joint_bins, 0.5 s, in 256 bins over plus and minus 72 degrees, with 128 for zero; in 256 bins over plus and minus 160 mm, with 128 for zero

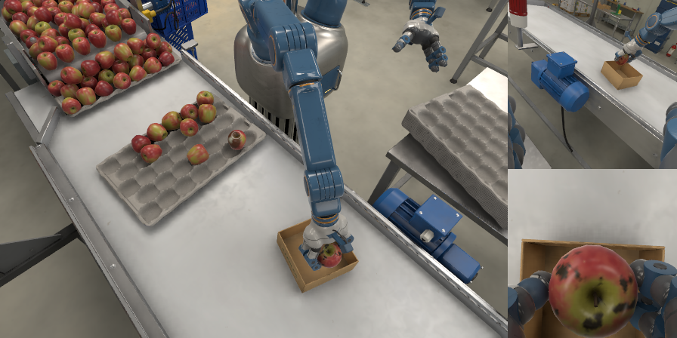R joints 21 60 -19 53 6 36 74, 637 -490 116, 36 -11 -93, -29 -96 0, 53, tips 0 -40 116, 16 37 118, -15 34 118. L joints 10 22 -7 140 -76 -55 117, 431 86 291, 57 -78 -26, -71 -63 33, 115, tips 0 72 116, 15 -71 117, -15 -71 117. Torso joints 268. Camera 742 -805 903, -43 36 -83, 65 76 -1

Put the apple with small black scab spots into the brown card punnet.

132 140 130 122 129 122 126 84 128 128 128 128 128 128 128 128 128 128 128 128 128 128 128 128 255 128 128 128 128 128 128 128 128 128 128
